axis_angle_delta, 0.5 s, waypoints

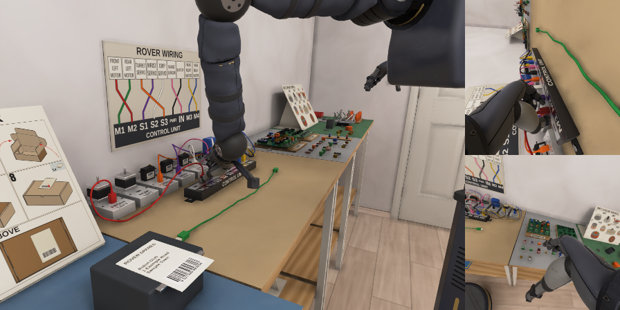R 466 -274 290, -13 32 -94, 92 39 0, 96, tips 15 -12 123, 21 106 124, 4 106 125, -13 107 122, -28 104 102. L 362 485 42, 59 44 -67, -63 77 -5, 11, tips 13 -29 124, 15 -67 125, 6 -43 69, -10 -40 61, -22 -39 55. Base. Camera -440 760 335, 88 -39 -25, -40 -92 2

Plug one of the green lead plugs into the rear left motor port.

right position: 0.0 0.0 0.0; ring: 0.0 0.0 0.0
left position: -3.3 -5.6 8.1; rotation: 0.32 0.16 0.94 7.8; thumb: 0.0 0.0 0.0; index: 0.0 0.1 0.0; middle: 0.0 -0.1 0.5; ring: 0.0 0.0 0.4; little: 0.0 0.0 0.3
base: 0.0 0.0 0.0
